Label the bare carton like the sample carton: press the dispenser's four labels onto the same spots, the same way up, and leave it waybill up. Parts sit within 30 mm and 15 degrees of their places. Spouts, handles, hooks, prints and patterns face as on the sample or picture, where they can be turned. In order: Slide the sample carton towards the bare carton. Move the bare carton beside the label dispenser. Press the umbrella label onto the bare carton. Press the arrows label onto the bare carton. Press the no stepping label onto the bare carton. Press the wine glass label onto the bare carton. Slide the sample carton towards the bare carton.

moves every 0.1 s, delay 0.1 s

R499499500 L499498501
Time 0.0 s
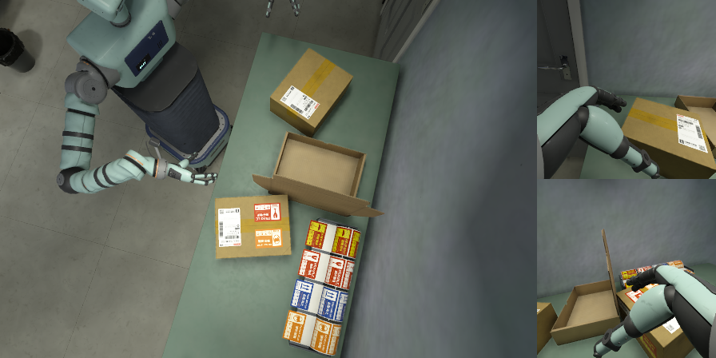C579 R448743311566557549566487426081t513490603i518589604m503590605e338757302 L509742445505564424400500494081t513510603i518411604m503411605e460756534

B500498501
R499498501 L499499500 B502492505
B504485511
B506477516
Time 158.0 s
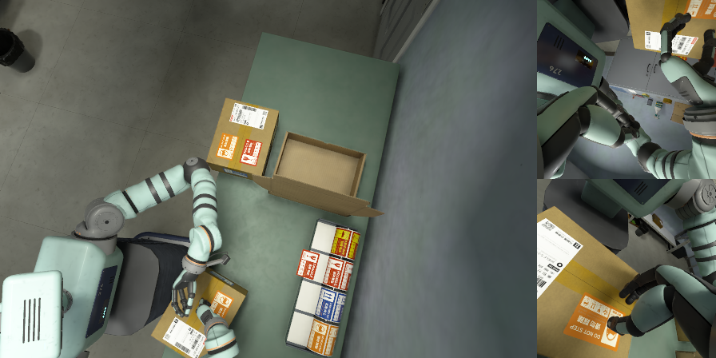C579 R454767199509599494428510568030t512518604i518561605m504560605e421699137 L445725207514484402586453521000t512467604i518460605m503460605e437759309

L534496510476489525500
L534499509477488525500
L534502507478488526500
L534505506479488527500
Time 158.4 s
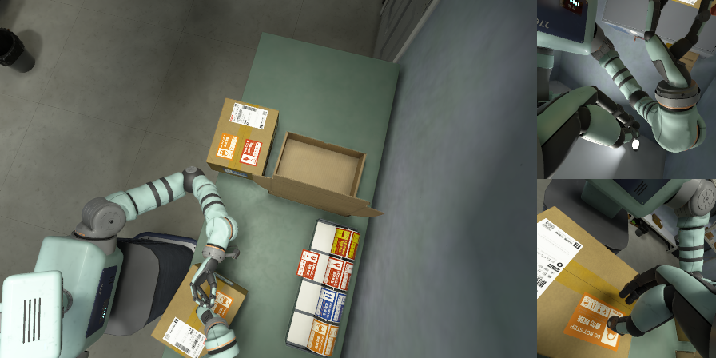C579 R454767198509599494428510568030t512518604i518561605m504560605e421699137 L462722213540461417590498544000t512467604i518460605m503460605e429779305

L535507505480488527500
L535509503482487527500
L534511502483486528500
L534513501483486528500
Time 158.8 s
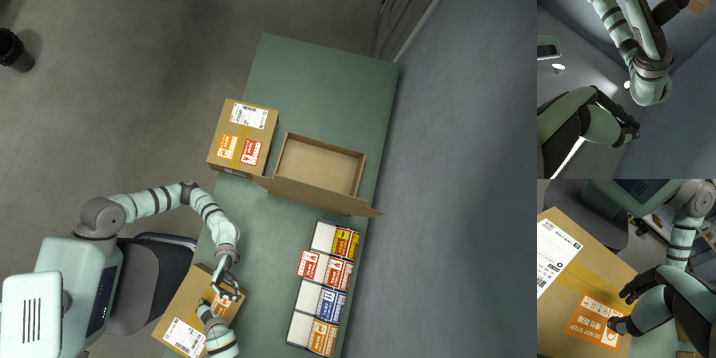C579 R454767198509599494428510568030t512518604i518561605m504560605e422699137 L479725216569461440572546552000t512467604i518460605m503460605e422793296

L534515501484486528500
L534517500486486529500
L534518499487486530500
L534519499488486530500
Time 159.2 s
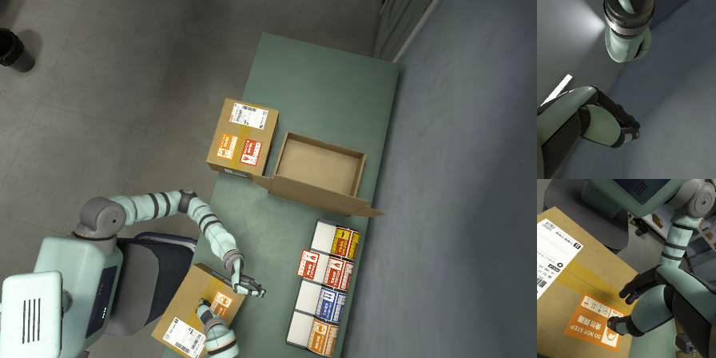C579 R454767198509599494428510568030t512518604i518561605m504560605e422699137 L495733218592484464533582547000t512467604i518460605m503460605e421797290

L534521498489486531500
L535521498490486531500
L535521498491486531500
L534520498492486532500e518486463
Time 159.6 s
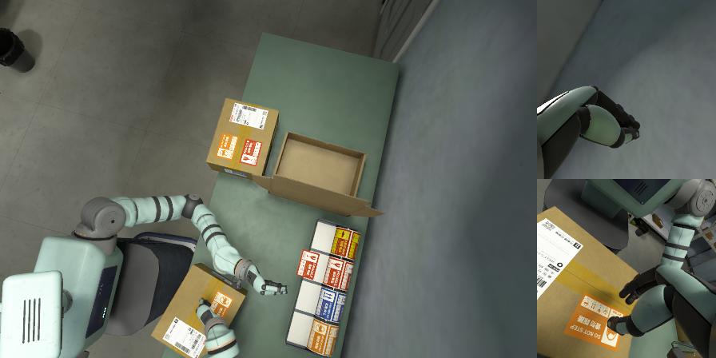C579 R454767198509599494428510568030t512518604i518561605m504560605e422699137 L512744219596523483483593533000t512467604i518460605m503459605e427794283

L533519498492486532500e519482459
L531515500493487530500
L528512501494489527500e519472468
L519506501495492521500e518472483
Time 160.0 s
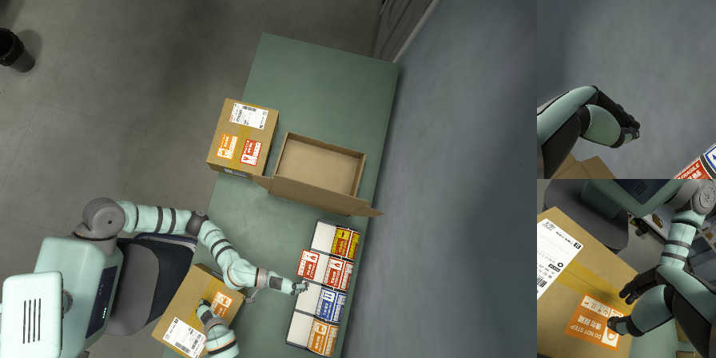C579 R454767198509599494428510568030t512518604i518561605m504560605e421699137 L527754219577564495437577513000t512467604i518460605m503459605e434787267

L511501501497495513500e513479491
L505499501499498506500
hold
hold
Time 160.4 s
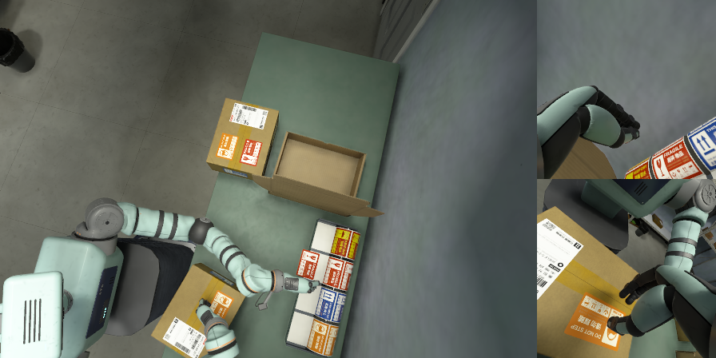C579 R454767198509599494428510568030t512518604i518561605m504560605e421699137 L533757220562579497421562504000t512467604i518460605m503459605e440779262

L499497500500500500500
L499498500
B500504499
B502514497
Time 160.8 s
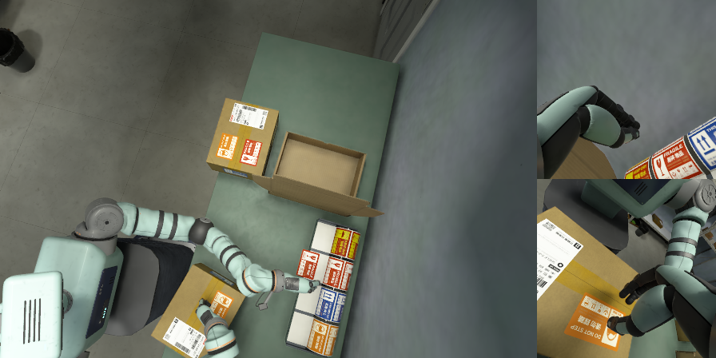C579 R454767198509599495428510568030t512518604i518561605m504560605e421699137 L533757220561579497421561504000t512467604i518460605m503459605e440778262

B504528494
R501499506 B505541491
B506550489
B506556489
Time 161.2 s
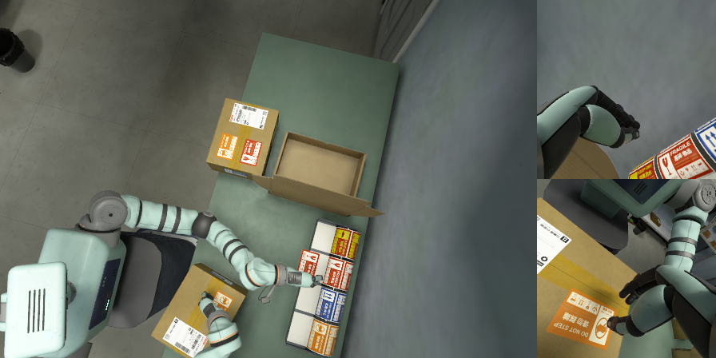C579 R456767206509599495429510570030t512518604i518561605m504560605e423699147 L536757226561579496421562506000t512467604i518460605m503459605e444778271

B506557488
B507554488
B506547490
B504536493
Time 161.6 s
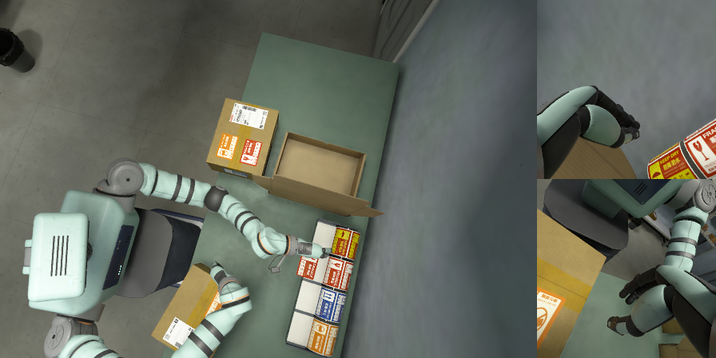C579 R463767228509599494431511572030t512518604i518561605m504560605e428699167 L544757246561579493422562508000t512467604i518460605m503459605e453778291

B502522495
B501508498
hold
hold
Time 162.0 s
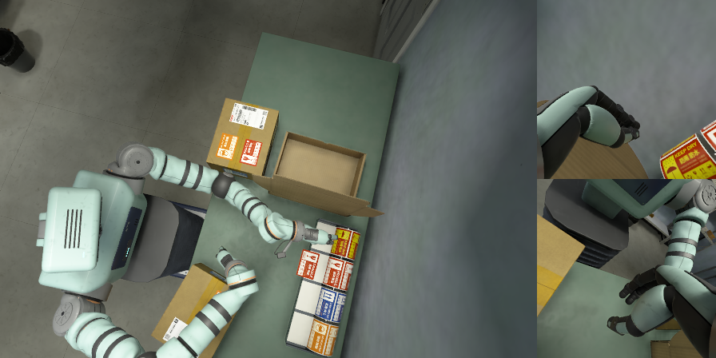C579 R467767237508599493433511573030t512518604i518561605m504560605e429699176 L547758253561579492422561509000t512467604i518460605m503459605e457778300

hold
hold
hold
hold
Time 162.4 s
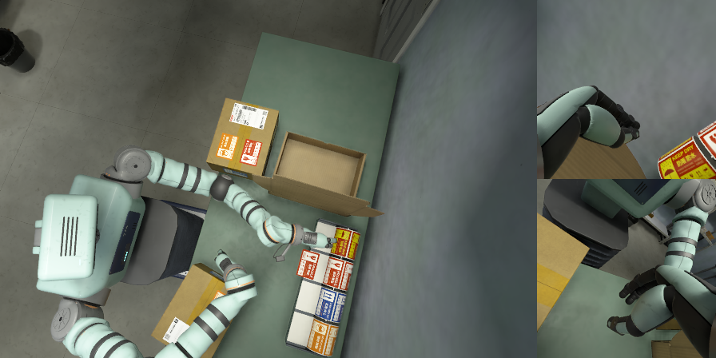C579 R466767235509599494433510573030t512518604i518561605m504560605e430699176 L547757252561579493422561509000t512467604i518460605m503459605e457778300

hold
hold
hold
R502499489506498494500 L502506489497503501500
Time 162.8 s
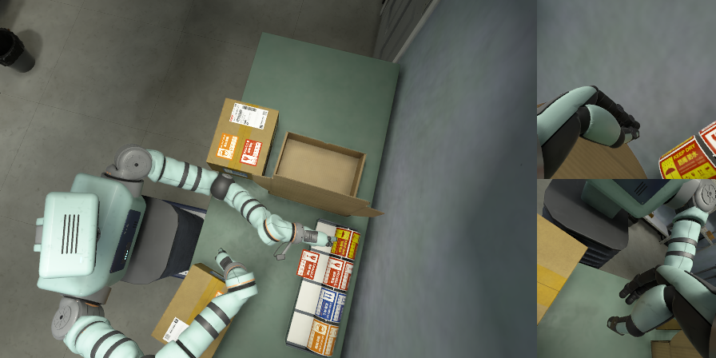C579 R466767236509599494433510573030t512518604i518561605m504560605e430699177 L547757252561579493422562509000t512467604i518460605m503459605e457778300

R506499477513496486500 L506514477494506502500
R507499467518494480500 L508517469492509503500
R508498461521493475500 L507517466491510504500e506489497
R507498462521494472500 L505515469491510505500e508485500
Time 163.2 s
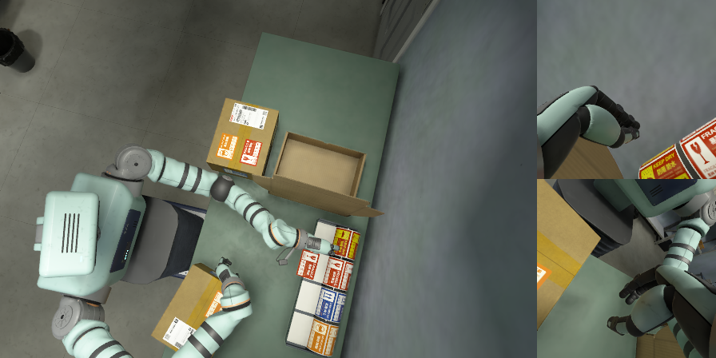C579 R469767228527596512431510571030t512518604i518561605m504560605e424701162 L550763243558580482421560511000t512467604i518460605m503459605e457777298

R506497467519495471500 L504511476491509507500e507485498
R506496472517497470500 L502507483491508509500
R506496475516499468500 L501505488492507510500
R507496480514501467500 L499501493493505512500
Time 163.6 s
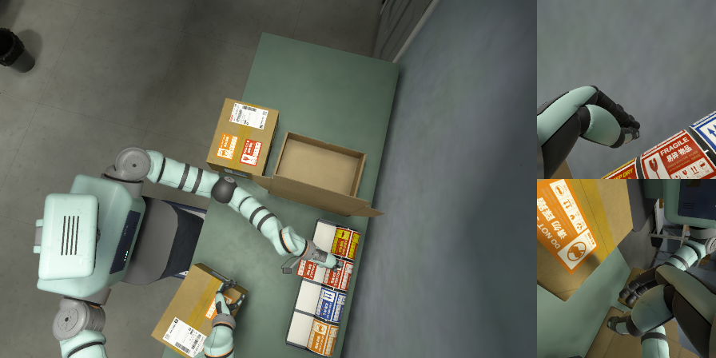C579 R474765213562567541432520570030t512518604i518561605m504560605e408713139 L552769231545581464416553514000t512467604i518460605m503459605e460772296

R507497484511503467500 L497498497494503514500
R509497490507507466500 L495497502495501515500
R511498496504511467500 L494496506496498516500
R514501504500516469500 L493497510497494518500
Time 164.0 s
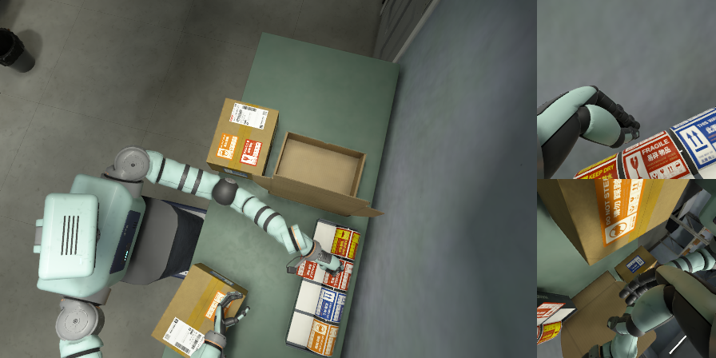C579 R479763206587520545451538578030t512518604i518560605m504560605e395727128 L551770228527585454408536514000t512467604i518460605m503459605e461766294

R517503512496520472500 L492497513497492519500
R520504519491522477500e536498516 L493499516498489518500
R522506525487523483500e551492527 L494500518499486517500
R525512529482524490500e562491541 L495504520498484517500
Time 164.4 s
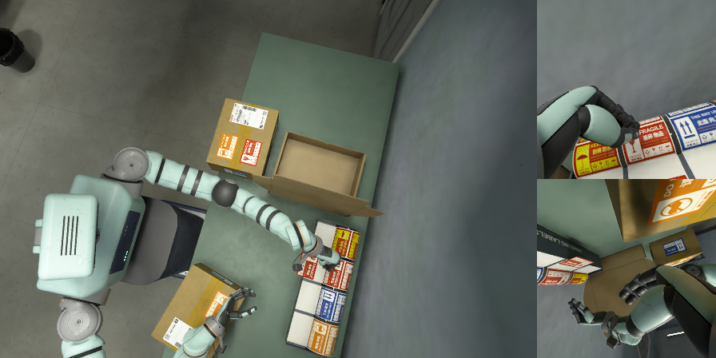C579 R487763208597482518494555583030t512518604i518560605m504560605e401733130 L547769233508587452401510501000t512467604i518460605m503459605e462762292

R528517533478526495500e569494557 L495507521498482516500
R530522536474525502500 L495510521497480514500
R530527538473522509500 L496514520497478513500
R530531536473518515500 L498517519496478511500
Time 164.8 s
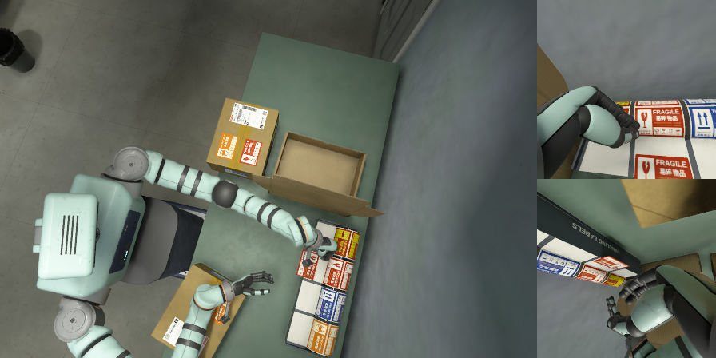C579 R500771220596475490527578557030t512518604i518560605m504560605e428730152 L545773241501586449405485474000t512467604i518460605m503459605e462762292

R530535533474515519500 L500520518495478508500
R528538528477510521500 L502522516494479506500
R525537522480506522500 L502523513494481504500
R518528515487503518500 L502518508496486502500
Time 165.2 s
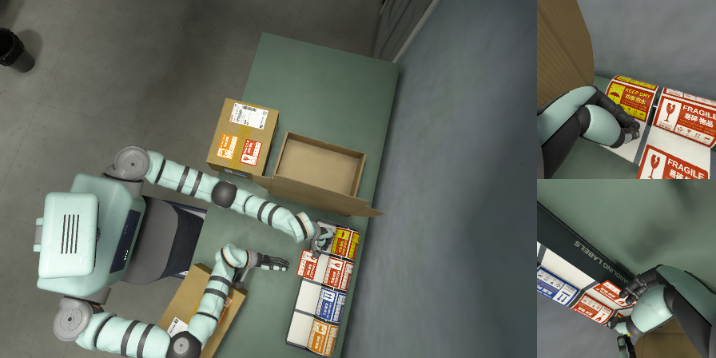C579 R514788232596492475512598516030t512518604i518560605m504560605e442732185 L546782249507582443421469446000t512467604i518460605m503459605e460767292

R511518509493501512500 L501511505498491501500
R505508504497500506500 L499504502499496500500
hold
L498498499500500500500
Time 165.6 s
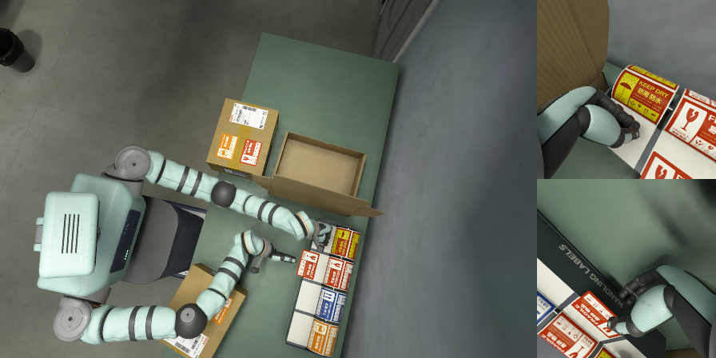C579 R520798237596507472493600502030t512518604i518560605m504560605e443738198 L548789252514579440431465437000t512467604i518460605m503459605e459770292

hold
hold
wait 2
R499498499 L498497500
hold
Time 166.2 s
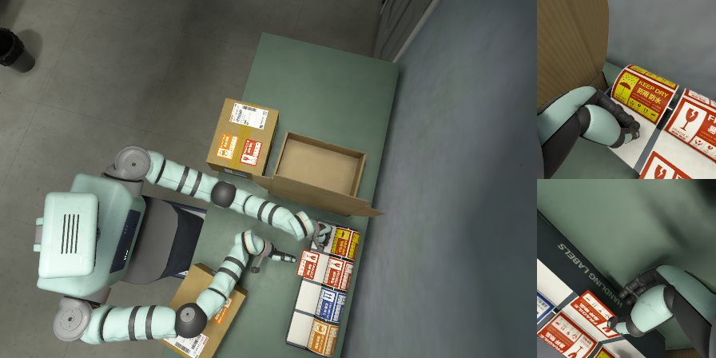C579 R520798237596507472493600502030t512518604i518560605m504560605e443738199 L548789252514579440431465437000t512467604i518460605m503459605e459770292

R499498499
L498498499
R498498499
hold
R501498499t500505500i500495500m500495500
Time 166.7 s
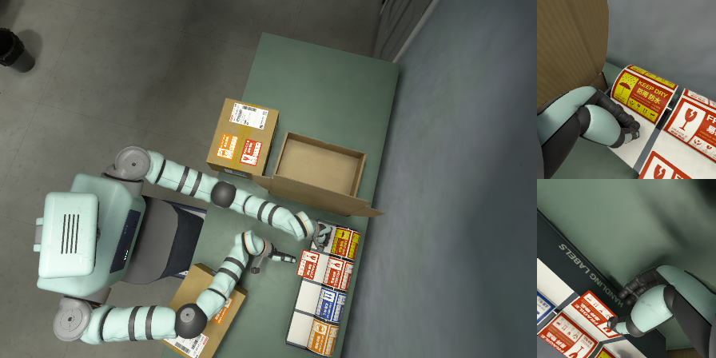C579 R520798237596507472493600502030t512518604i518560605m504560605e443738198 L547788252514579440431465437000t512467604i518460605m503459605e459770292

R506498498 L498499500
R510498496t500505500i500495500m500495500 L498500500
R512498495t500505500i500495500m500495500 L498501500
R511499495i500495500m500495500 L498502500
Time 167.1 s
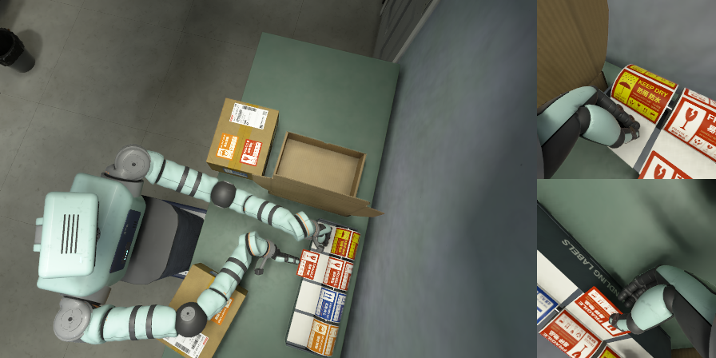C579 R524798235596507472493600502019t512523605i518555605m504555605e443739199 L547789252514579440431465437000t512467604i518460605m503459605e459770292

R508499497t500504500i500494500m500495500 L498503500
R505498498t500504500i500494500m500495500 L498504500
Rt500505500i500494500m500495500 L498504500
Rt500505500i500494500m500495500 L498503500
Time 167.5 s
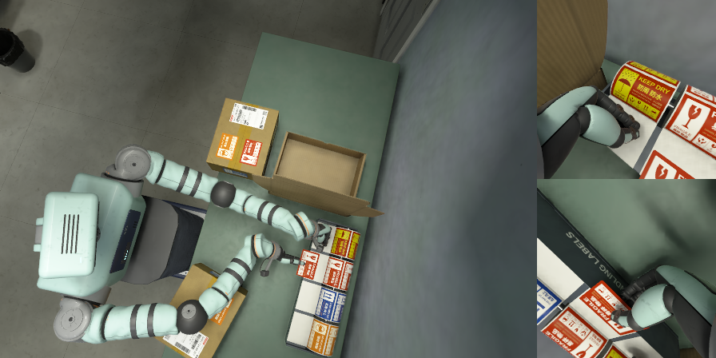C579 R528798234596507472493600502008t513528605i518548606m504549605e443741200 L547791252514579440431465437000t512467604i518460605m503459605e459771292

Rt500505500i500494500m500495500 L498502500
Rt500505500m500495500 L498501500
Rt500505500 L498500500
R499497499t501511496i499491497m500497498 L499501500
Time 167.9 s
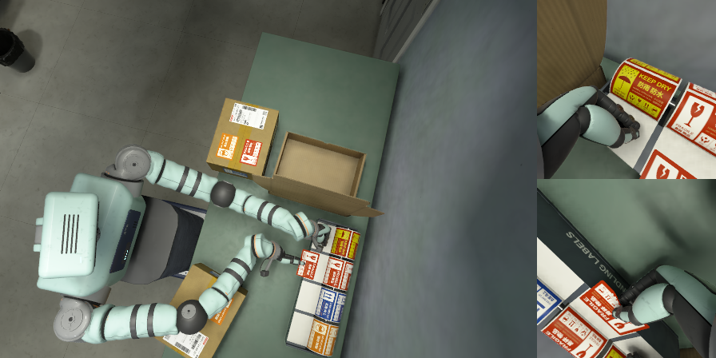C579 R527798234596507472493600502000t513532605i518543606m504544606e443741200 L547793252514579440431465437000t512467604i518460605m503459605e458772293

R500494499t503522490i498485493m500494496 L499504500
R500492499t504529483i497479489m501491494 L498506500
R500489499t504527484i497478488m501490494 L497507500
R500487499t503524486i497477487m500488493 L497507499
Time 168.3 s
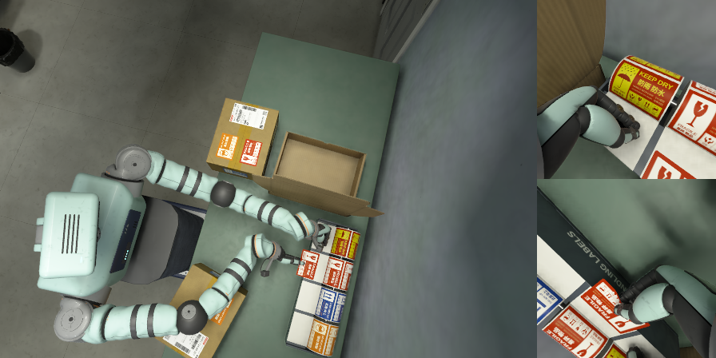C579 R528797234596508472492600502000t513537603i519545606m505545606e443740200 L548795252515579440431465437000t512467604i518460605m504462603e458772293

R500486498t503524486i497476488m498488494
R501484498t503522487m497486493
R501482498
R502482498
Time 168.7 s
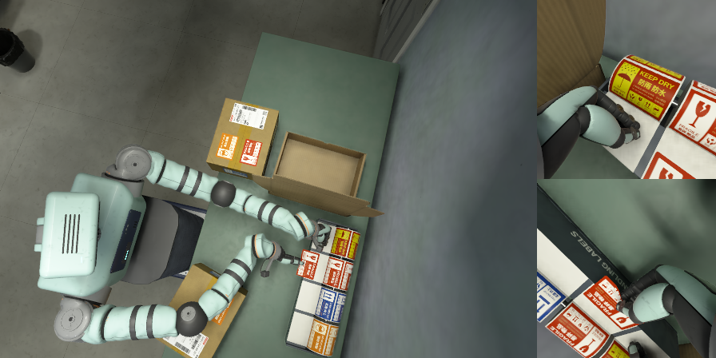C579 R527795234596509473491600503000t513542602i518552608m504553608e443738199 L548795252515579441431465437000t512468604i518460605m504464601e458772293

R503484499
R500495500i498476488m500491495
R500498500
Lt500496498
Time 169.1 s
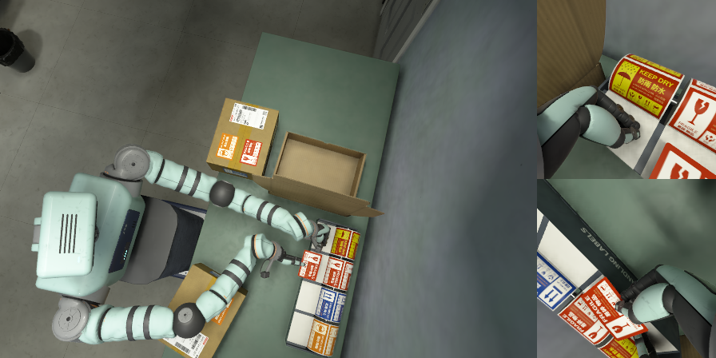C579 R528790234596507472493600502000t515540602i518546607m503545605e443736199 L547795252515579440431465437000t512468604i518460605m504464601e458772293

L498504499
hold
hold
R499494499500500502500t501518490i498480491m502493497 L498492499t500496499
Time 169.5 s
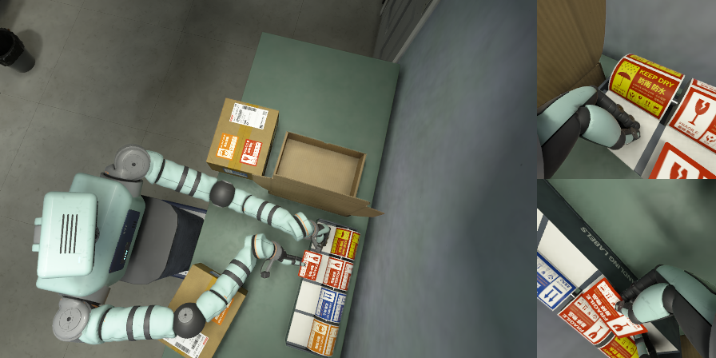C579 R528790234596507472493600502000t515540602i518546607m502545605e443736199 L547795252515579440431465437000t513468604i518460605m504465601e458772293

R498489499502500502500t500515492i498482492m502495497 L497482499i500499500e504495501
R489483497506500496500t500513494i498484494m501495498 L491478498499504495500e500506509
R478478493511499488500t499512495i498486495m500495498 L482480497499510491500e494518516
R469474488518496482500t499511495i498487495m500495498 L474481491499515488500e493521522
